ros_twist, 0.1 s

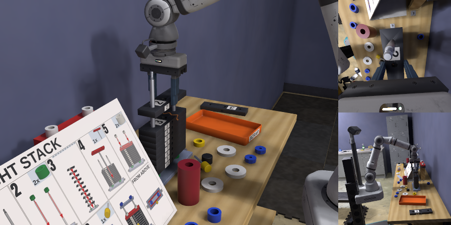R 549 -88 1035, 0 -1 -100, 97 -26 0, 50. Camera 347 801 1378, 19 -90 -39, -98 -21 0

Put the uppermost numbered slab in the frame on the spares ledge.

twist: {linear: {x: 0.002, y: -0.001, z: 0.244}, angular: {x: 0.00, y: 0.00, z: 0.00}}
gripper: {position: 0.040}
